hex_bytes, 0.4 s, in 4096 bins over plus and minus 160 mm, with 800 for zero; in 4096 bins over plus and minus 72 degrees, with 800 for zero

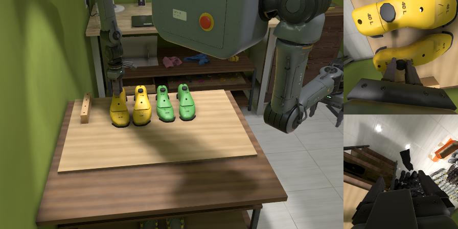R 602 730 1070, 0 100 0, 73 0 -68, 94. L -268 786 1397, 0 100 0, -26 0 -96, 26. Base. Camera 892, 0 55 83, 100 1 0

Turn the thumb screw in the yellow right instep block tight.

8008008008008008000008038098038018019708F8800800800
